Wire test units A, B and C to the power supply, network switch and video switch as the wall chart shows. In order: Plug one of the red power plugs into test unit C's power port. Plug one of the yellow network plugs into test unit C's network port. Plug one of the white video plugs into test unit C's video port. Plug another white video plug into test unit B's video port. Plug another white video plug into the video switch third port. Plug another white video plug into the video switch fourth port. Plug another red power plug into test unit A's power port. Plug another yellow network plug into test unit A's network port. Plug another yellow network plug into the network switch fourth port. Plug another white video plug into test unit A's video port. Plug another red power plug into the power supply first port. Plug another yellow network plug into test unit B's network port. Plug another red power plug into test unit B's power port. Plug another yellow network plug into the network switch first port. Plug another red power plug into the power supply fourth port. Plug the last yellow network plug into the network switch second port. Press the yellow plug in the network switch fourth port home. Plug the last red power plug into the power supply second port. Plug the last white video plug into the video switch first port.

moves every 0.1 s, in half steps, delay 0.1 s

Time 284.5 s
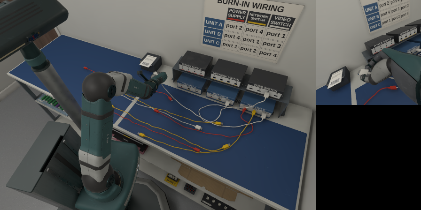C552 R475694458472551581595500532010t515527624i516558625m507545563e441604351

R597500456500520500500
R616500447500524500500
R623500442500524500500t500508498i501493498
R622500439500524500500t500510497i501491497
R623500433500524500500t501512497i502489497
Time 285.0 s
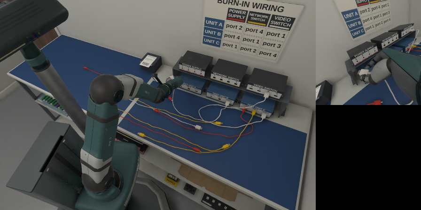C552 R505694445489551585599500512010t515527624i516559625m507545563e450604346

R623498428500526500500t501513497i502487496
R619498422500526500500t501514496i502486495
R615498416501524498500t501516496i502484494
R611500410499524497500
R607500404498524499500
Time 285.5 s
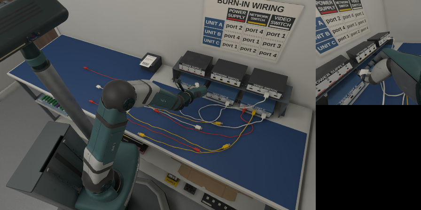C552 R537694425509551586599500489009t515528624i516558625m507545563e460605340

R601500399500526500500
R596500394500526500500
R594500391500524500500
R588498388500524500500
R582498383500524500500
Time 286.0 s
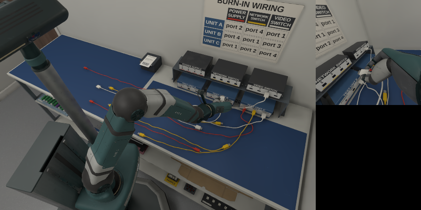C552 R563694398528551581594500467009t515528624i516558625m507545563e468607332

R577500379500524500500
R571500377500524500500
R566500374499524497500
R563500375499524497500
R560500378500522500500
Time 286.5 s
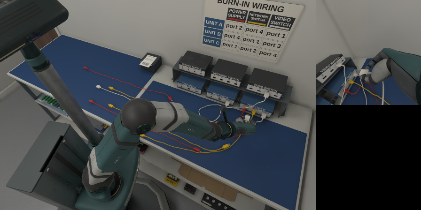C552 R583694366546551573585499447009t515528624i516558625m507545563e474608322

R550500400500518500500
R537498424500514500500
R520498456
Rt502511497i502489496
Rt501506499i501493498
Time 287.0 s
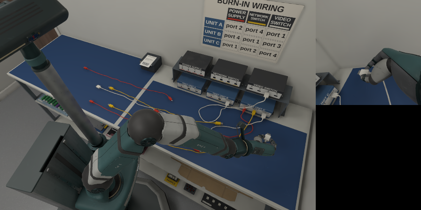C552 R593694347554551567578500437009t515528624i516558625m507545563e477610318

hold
Ri501493498
hold
R499500497500500500500 B500500505
B500500518
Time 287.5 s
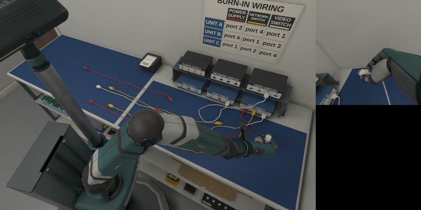C552 R593694346554551567578500437010t515527624i516559625m507545563e477610318

R500500500 B500500535
R500500504 B500500550
B500500560
B500500563
B500500559
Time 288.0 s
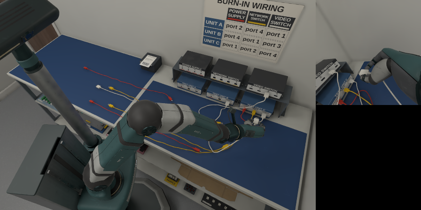C552 R586694373544551574586500449010t515527624i516559625m507545563e476610327

B500500550
B500500536
B500500518
R501500498
R502500496
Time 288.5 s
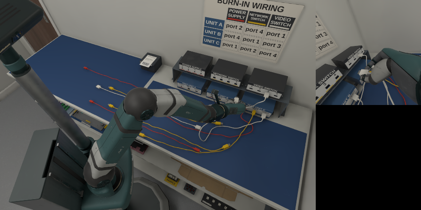C552 R574694400532551580593500463010t515527624i516559625m507545563e472610338

hold
hold
hold
hold
hold
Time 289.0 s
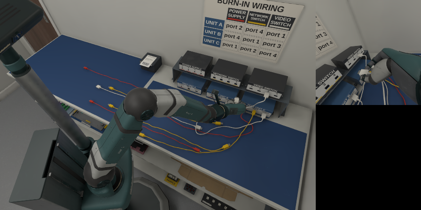C552 R574694400532551580593500463010t515527624i516559625m507545563e472610338

hold
hold
R532502497499502502500
R567504493498506504500
R596508491499508506500t500508498i501492497
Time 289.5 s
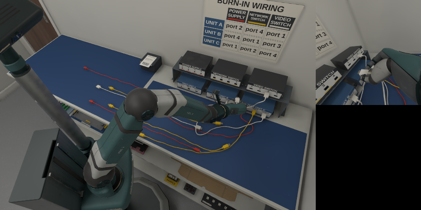C552 R579694399533552579592500461010t515527624i516559625m507545563e476613338

R615508489499510506500t501510498i502491497
R622508487499510506500t501512497i502489496
R624508488499510506500t501514496i502488495
R613508492499508506500t501515496i502486495
R596510497498506504500t501516495i502485494
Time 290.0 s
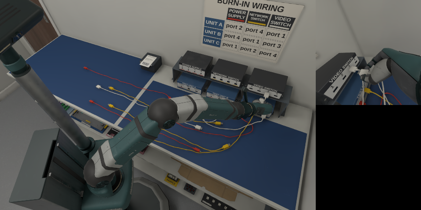C552 R607696398535554576589506455009t515527624i516558625m507545563e490628340

R566512510499502502500
R536512523
R514508517501498498500i503484494
R505502504501500498500
Rt501510497i502489496
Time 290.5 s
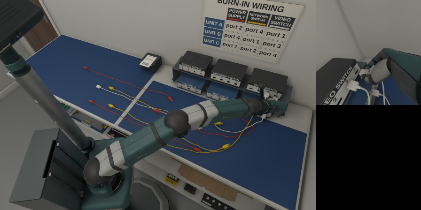C552 R623699402535556575588507454009t515528624i516558625m507545563e499647343

Rt501506499i501493498
hold
R499498502499500502500
R501496503
R502496505501500503500
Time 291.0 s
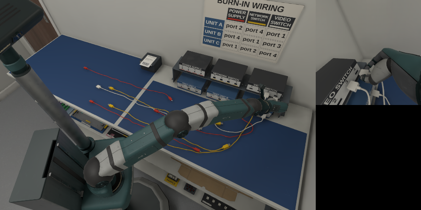C552 R623699402535556575588508453010t515527624i516558625m507545563e499647343

R502498505
R503500503
R503500503
R502500505
R502500505
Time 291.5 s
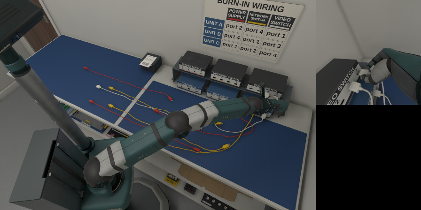C552 R623699403534556575588509453010t515527624i516558625m507545563e499649343

Rt501509498
R502500505t501510498i501491497
R500500504t502512497i501490496
R500500504t503514497i502488496
Rt503516496i503486495
